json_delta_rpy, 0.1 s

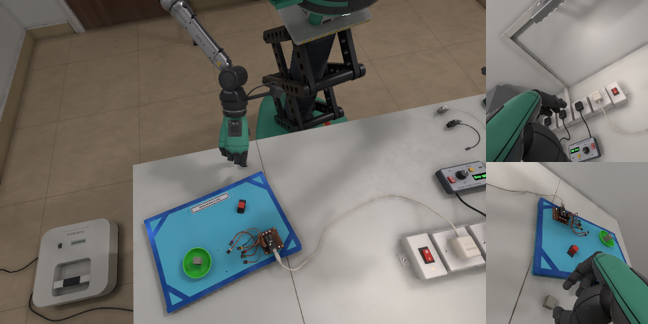R 350 -444 58, 1 1 -100, 91 -41 0, 16, tips 15 25 124, 15 69 126, 6 44 74, -10 40 66, -22 39 60. L 563 -20 342, 0 0 -100, -100 0 0, 96, tips 15 12 123, 21 -106 124, 4 -106 125, -13 -107 122, -28 -104 102. Base. Camera 665 -532 687, -42 12 -90, 37 93 -5

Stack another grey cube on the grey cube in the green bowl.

{"right": {"position": {"x": -0.6, "y": 0.6, "z": -0.5}}}
